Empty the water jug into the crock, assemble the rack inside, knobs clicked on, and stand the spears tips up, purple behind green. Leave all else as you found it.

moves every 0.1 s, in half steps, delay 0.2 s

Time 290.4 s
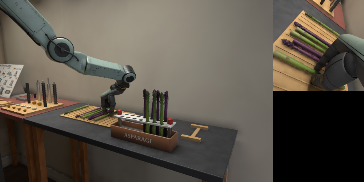C511 R462586515498600502422497562000t519544648i521572650m508552585r487548576e423500455

Rt501507498m500500496r500500497
Rm500500496r500500497
Rr500501497
Rm500500496r500501497
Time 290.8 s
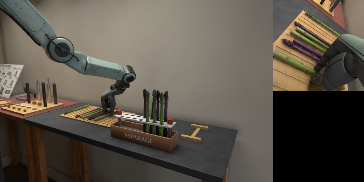C511 R462586515498600502422497562000t519545648i522570650m508553583r487549574e423500455

R500498500
R498492501m500501498r500501498
R498484501
R499476498
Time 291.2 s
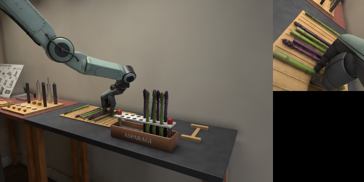C511 R462585515497600502422497562000t519545648i522571650m508553579r487550570e423500454

R499474498
R499476498
R500486500
hold
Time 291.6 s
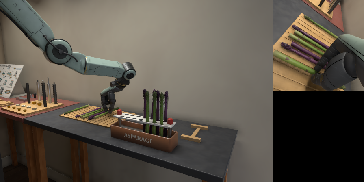C511 R462580514498600502422497562000t519545648i522571650m508554578r487550569e421502453

hold
R503488498502500496500
R506476495507504492500
R509468486512508489500
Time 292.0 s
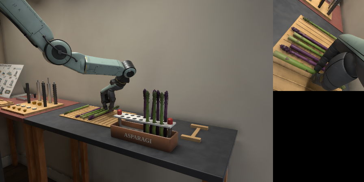C511 R462579515498600502422497562000t519545648i522571650m508554578r487550569e420503452

R512464479514508485500
R516460471516510481500
R521456464518512477500
R523454458519514476500
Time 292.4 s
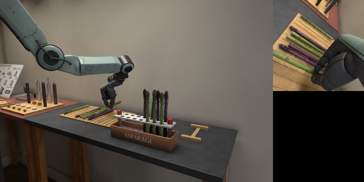C511 R465571511508599511425499566000t519545648i522571650m508554578r487550569e411510444

R527452452521514474500
R528452447520514473500
R529452446520516473500
R530452443520516473500
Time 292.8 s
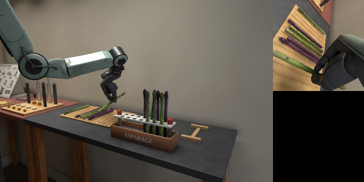C511 R471560502529593524432502574000t519545648i522571650m508554578r487550569e400517433

R528452441520516473500
R529452438517516472500
R528454437517516472500
R526454438517518472500
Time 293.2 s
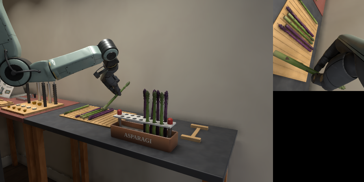C511 R478549490550581532442503582000t519545648i522571650m508554578r487550569e390521425

R525454436517518472500
R525458434516518471500
R524462432516520471500
R525468429516520471500
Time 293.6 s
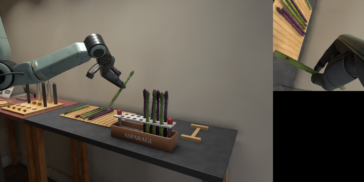C511 R485538476569564534454503589000t519545648i522571650m508554578r487550569e380522421

R523474428514520472500
R523484428514520472500
R523492428513520470500
R523502430513520470500
